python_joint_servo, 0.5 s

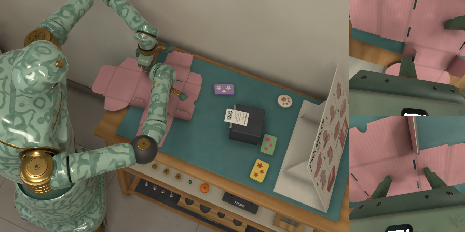R joints 100 -3 -88 73 -132 111 65, 524 79 27, 0 0 -100, -42 -91 0, 88. L joints 116 54 -101 116 -118 102 5, 488 239 62, 2 0 -100, -42 -91 -1, 0. Torso joints 186. Base. Camera 437 -708 1358, 8 48 -87, 99 -14 1
right.servo_j([1.749, -0.061, -1.529, 1.267, -2.308, 1.934, 1.126])
right.gripper.move(0.088)
left.servo_j([2.029, 0.944, -1.765, 2.027, -2.061, 1.775, 0.082])
left.gripper.move(0.000)
torso.move(0.186)
base.move(0.000, 0.000, 0.000)

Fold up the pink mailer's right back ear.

right.servo_j([1.731, -0.061, -1.535, 1.262, -2.315, 1.919, 1.130])
left.servo_j([1.961, 0.891, -1.795, 2.050, -2.092, 1.687, 0.201])
